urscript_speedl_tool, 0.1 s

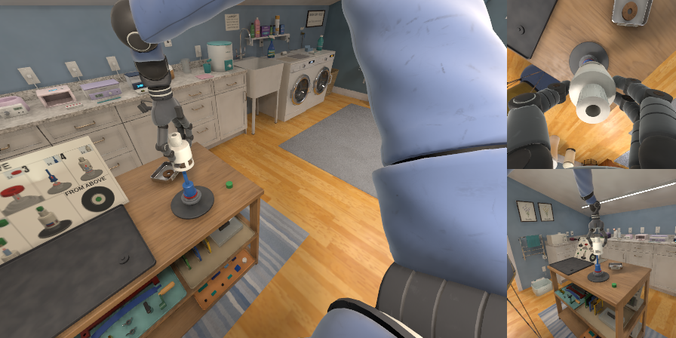R -259 376 554, 0 100 1, 21 -1 98, 65, tips 0 -44 176, 15 44 178, -15 44 178. Camera 1430, 0 65 76, 100 0 0

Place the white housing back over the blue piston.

speedl(in_tool([0.000, -0.011, 0.001, 0.01, -0.02, -0.06]), a=5)
rq_move(170)
set_thumb([0.000, 0.000, 0.000])
set_index([0.000, 0.000, 0.000])
set_middle([0.000, 0.000, 0.000])
